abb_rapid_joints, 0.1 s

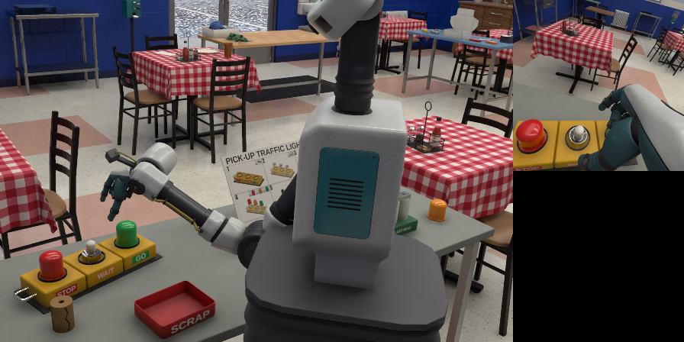R joints 22 -3 100 -24 -75 56, 578 -267 224, 42 16 -89, 59 -79 14, 51, tips 15 2 125, 15 92 126, 6 44 74, -10 40 66, -21 39 59. Torso joints 450. Base. Camera -19 954 854, 16 -92 -37, -98 -19 4
MoveAbsJ [21.9,-3.1,99.7,-24.2,-74.7,56.2], vmax, fine, tool0;
g_MoveTo 51.1;
Set_thumb [15.3,1.8,124.5];
Set_index [15.3,91.8,125.8];
Set_middle [5.7,44.0,74.0];
Set_ring [-9.7,39.9,66.0];
Set_little [-21.0,39.1,59.2];
Set_torso [450.0];
Set_base [0.0,0.0,0.0];

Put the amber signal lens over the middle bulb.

MoveAbsJ [16.5,-0.2,111.2,-26.1,-79.0,59.9], vmax, fine, tool0;
g_MoveTo 51.3;
Set_thumb [15.4,1.6,124.5];
Set_index [15.3,92.1,125.8];
Set_middle [5.7,44.0,73.3];
Set_ring [-9.7,40.7,65.7];
Set_little [-21.7,39.2,58.8];
Set_base [0.1,0.0,0.0];
